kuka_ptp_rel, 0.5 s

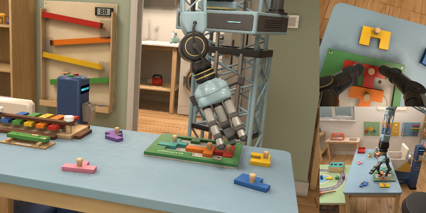R joints -19 58 7 114 -108 -23 98, 510 350 66, -18 43 -89, 84 54 9, 27, tips 0 -28 176, 30 123 158, 0 22 178, -30 123 158. Torso joints 674. Camera 1534 885 388, -77 -60 -21, -62 78 6

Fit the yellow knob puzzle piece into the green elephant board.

PTP_REL {A1 1.38, A2 -1.45, A3 9.51, A4 4.11, A5 23.09, A6 9.02, A7 -10.64}
GRIP(22.7)
SET_thumb({thumb_x 0.0, thumb_y 2.4, thumb_z 0.1})
SET_index({index_x 0.0, index_y 0.9, index_z -0.4})
